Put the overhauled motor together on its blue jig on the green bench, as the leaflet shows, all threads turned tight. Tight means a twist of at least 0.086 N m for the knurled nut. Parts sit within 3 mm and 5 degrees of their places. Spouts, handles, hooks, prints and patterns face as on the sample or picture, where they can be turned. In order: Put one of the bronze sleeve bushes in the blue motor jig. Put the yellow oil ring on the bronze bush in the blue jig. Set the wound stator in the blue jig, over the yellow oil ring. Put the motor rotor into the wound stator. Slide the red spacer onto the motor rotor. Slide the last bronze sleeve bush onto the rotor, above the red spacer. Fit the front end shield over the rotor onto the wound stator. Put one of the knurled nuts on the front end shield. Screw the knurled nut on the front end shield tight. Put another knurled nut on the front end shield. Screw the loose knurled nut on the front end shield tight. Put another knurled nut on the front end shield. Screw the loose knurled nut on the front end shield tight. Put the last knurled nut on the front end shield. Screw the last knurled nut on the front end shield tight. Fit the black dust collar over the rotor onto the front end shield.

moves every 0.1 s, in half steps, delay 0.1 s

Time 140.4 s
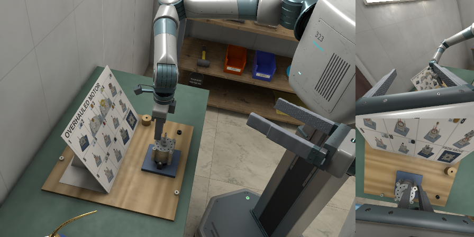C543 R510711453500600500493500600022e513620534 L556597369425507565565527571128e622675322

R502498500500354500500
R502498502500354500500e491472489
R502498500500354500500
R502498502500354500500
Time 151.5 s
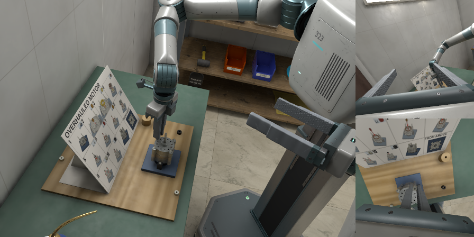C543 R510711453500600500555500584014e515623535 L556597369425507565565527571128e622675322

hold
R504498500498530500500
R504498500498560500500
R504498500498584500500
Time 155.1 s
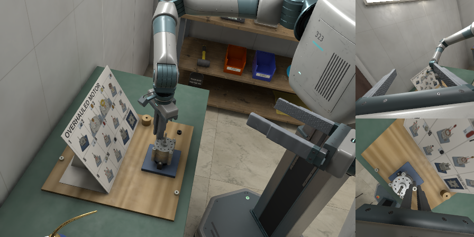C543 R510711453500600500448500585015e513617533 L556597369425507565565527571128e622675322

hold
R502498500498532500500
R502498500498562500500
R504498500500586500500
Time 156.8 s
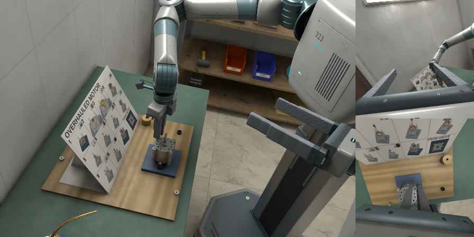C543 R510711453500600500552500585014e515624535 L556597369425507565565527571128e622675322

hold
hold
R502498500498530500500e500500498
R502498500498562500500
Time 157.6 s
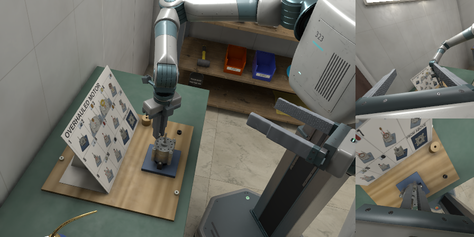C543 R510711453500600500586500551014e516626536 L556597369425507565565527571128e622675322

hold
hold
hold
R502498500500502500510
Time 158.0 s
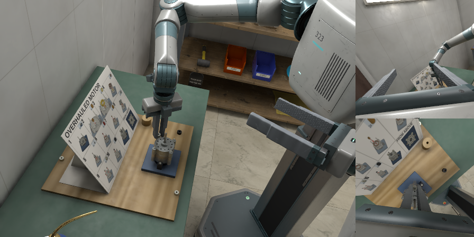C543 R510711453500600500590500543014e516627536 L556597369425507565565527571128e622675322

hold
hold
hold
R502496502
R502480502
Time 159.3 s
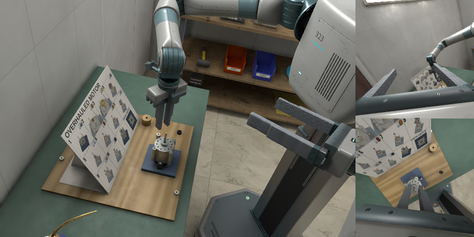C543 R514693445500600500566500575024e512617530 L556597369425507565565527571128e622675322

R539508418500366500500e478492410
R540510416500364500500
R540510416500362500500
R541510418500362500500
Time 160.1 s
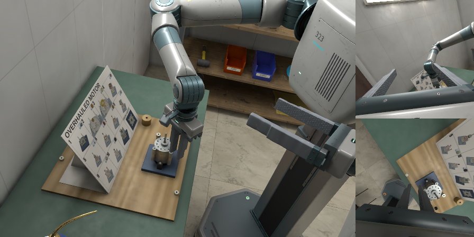C543 R527697417500600500423500563024e507614498 L556597368425507565565527572128e622675322

R529546443500402500500
R519578466500438500500
R511604485
R502618498
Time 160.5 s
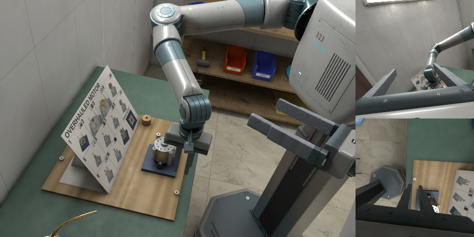C543 R530708409500600501403500524024e509620488 L556597368425507565565527572128e622675322

R500616502
R500592504
R502566502
R502536502
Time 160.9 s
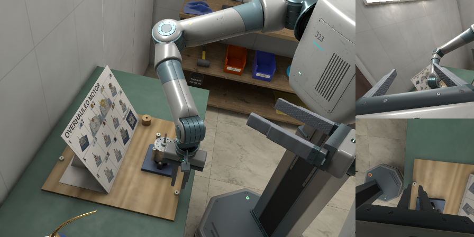C543 R530726409500600501403500523024e512631487 L556597368425507565565527571128e622675322

hold
hold
hold
hold
hold
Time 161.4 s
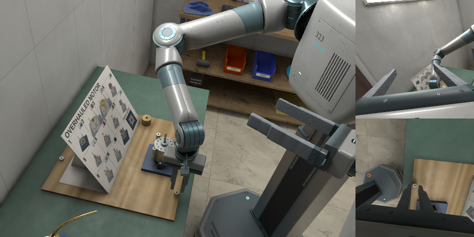C543 R530728409500600500403500523024e513632487 L556597368425507565565527572128e622675322

hold
hold
R500498504
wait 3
R502510502e502502496
R502522502e503508494
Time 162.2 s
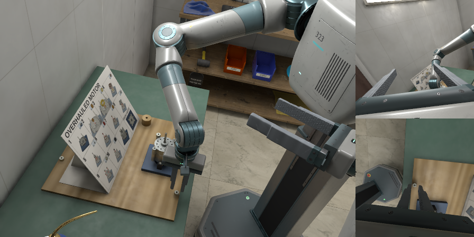C543 R530728409500600500403500523024e512632487 L556597368425507565565527571128e622675322

R502532500
R502536502
R500530502
R500524502
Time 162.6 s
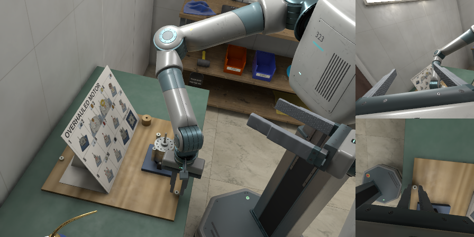C543 R530734409500600500403500523024e514635486 L556597368425507565565527572128e622675322

R500514502
hold
hold
hold
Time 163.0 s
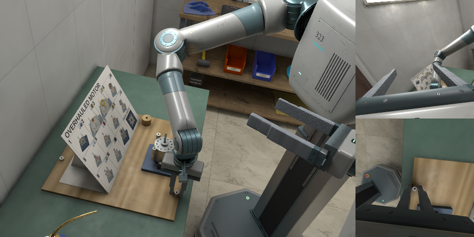C543 R530736409500600500403500523024e514636486 L556597368425507565565527571128e622675322

R502498502500498500476
hold
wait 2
R500496502
R500482504498498500500
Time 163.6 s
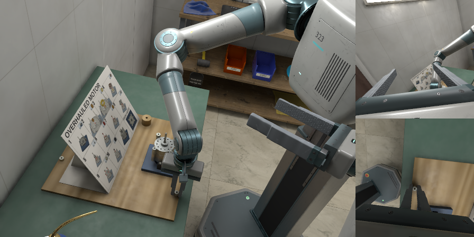C543 R530736409500600500403500522015e514636486 L556597368425507565565527571128e622675322

R501462506498490500500
R497444514500462500500
R494436525500428500500
R491438535500396500500
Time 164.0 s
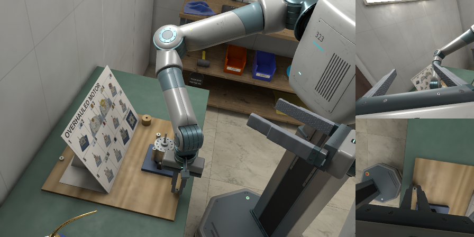C543 R530730410500600500401500511015e512630488 L556597368425507565565527571128e622675322

R492446541502378500500e478428522
R490452543502368500500e480428524
R490454543502364500500e482428526
R488456543502364500500e485432530
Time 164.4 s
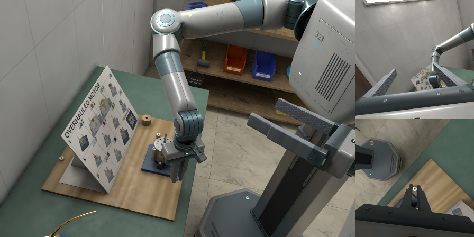C543 R528721416499600500418499443015e508618492 L556597368425507565565527571128e622675322

R490456545502364500500e488436527
R490456543502364500500e490436527
R490456545502364500500e493438529
R488458543500362500500e495436529
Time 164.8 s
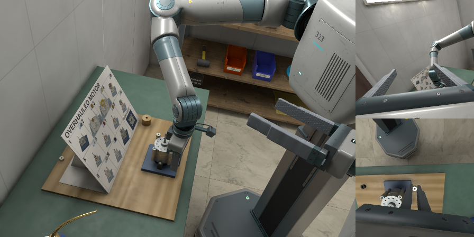C543 R526713423499600500484500401015e506607498 L556597368425507565565527571128e622675322

R490458543500362500500e497440530
R488458543500364500500
R490460543502368500500
R491470537502384500500
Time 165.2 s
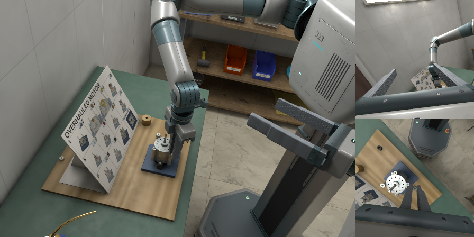C543 R523707430499600499560500420015e506597504 L556597368425507565565527571128e622675322

R493482531502404500500
R496500520500436500500
R499514512500464500500
R501516506
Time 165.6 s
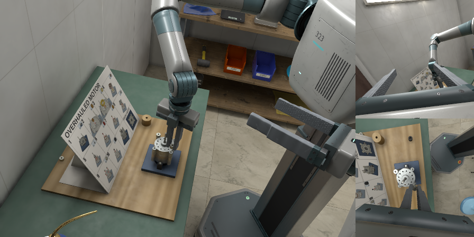C543 R522704435500600499592500461015e506594507 L556597368425507565565527571128e622675322

hold
hold
hold
hold
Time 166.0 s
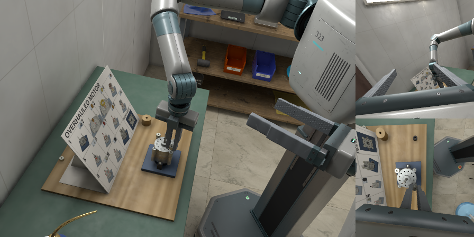C543 R522706435500600500593500464015e506595507 L556597368425507565565527571128e622675322

R502504500
R502510500
R502516500
R502516500
R502516502
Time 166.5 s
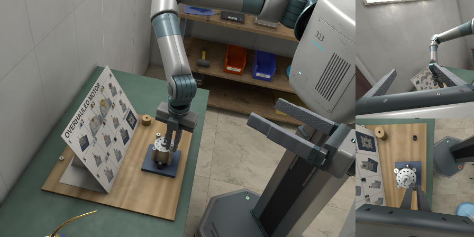C543 R522708435500600500593500464015e506597506 L556597368425507565565527571128e622675322

R502514502
Re499504494
hold
hold
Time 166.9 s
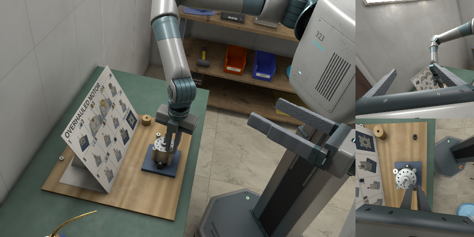C543 R522710435500600500593500464015e506597505 L556597369425507565565527571128e622675322

hold
R502504500500548500500e502540520
R502504500500598500500
R502504500498636500500
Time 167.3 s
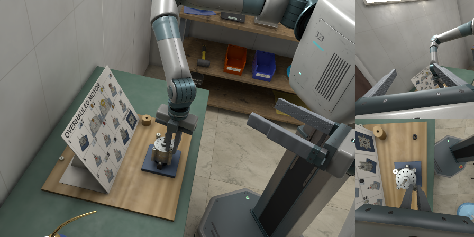C543 R522710435500600500588500452015e506601508 L556597368425507565565527571128e622675322

R502504500498648500500
R502504500498652500500
R502504500498652500500e505538514
R502504500498652500500
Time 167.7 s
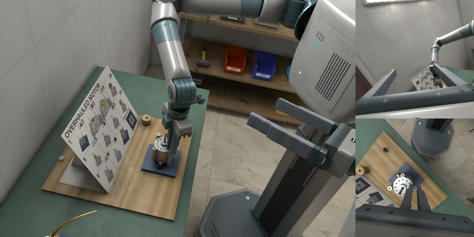C543 R522710435500600500522500402015e507608511 L556597369425507565565527571128e622675322

R502504500498652500500
R502504500498652500500
R502504500498652500500e507536513
R502504502498652500500
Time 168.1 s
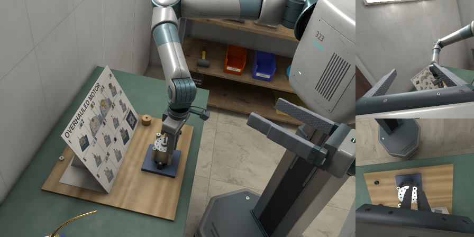C543 R522710435500600500438500421015e508614513 L556597369425507565565527571128e622675322

R502504502498652500500
R502504502498652500500
R502504502498652500500e509536511
R502504502498652500500
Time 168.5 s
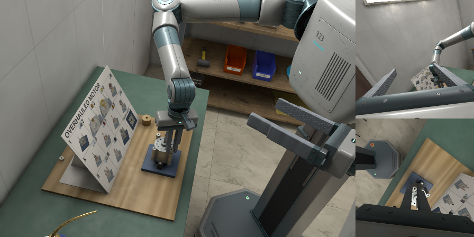C543 R522710435500600500400500498015e509620516 L556597368425507565565527571128e622675322

R502504502500652500500
R502504502500652500500
R502504502500652500500
R502504502500652500500e513540507
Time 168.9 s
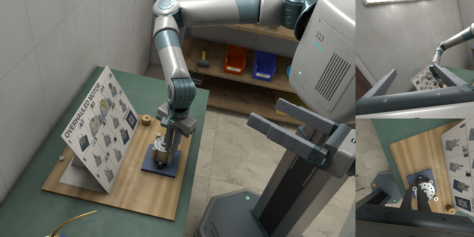C543 R522710435500600500435500576015e511626518 L556597368425507565565527571128e622675322

R502504502500652500500
R502504502500652500500
R502504502500652500500
R502504502500652500500e516542505
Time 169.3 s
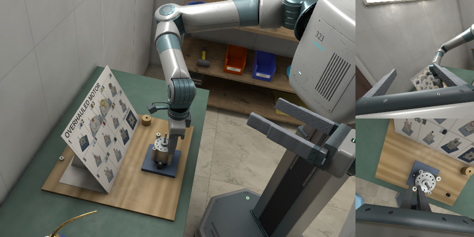C543 R522710435500600500517500598015e513633519 L556597369425507565565527571128e622675322

R502504500500644500500
R502504500500602500500
R502504500500554500500
hold
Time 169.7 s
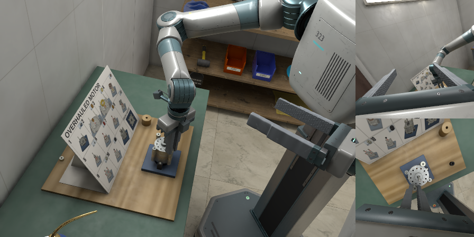C543 R522710435500600500579500561015e515638519 L556597369425507565565527571128e622675322

R502504500500506500500
hold
hold
hold
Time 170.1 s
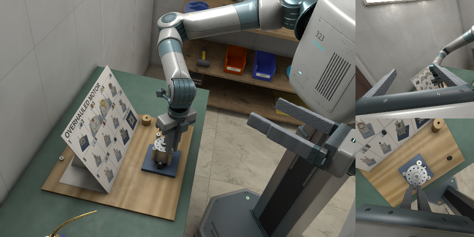C543 R522710435500600500582500557015e515638519 L556597369425507565565527571128e622675322

R502498500
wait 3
R502498502
hold
hold
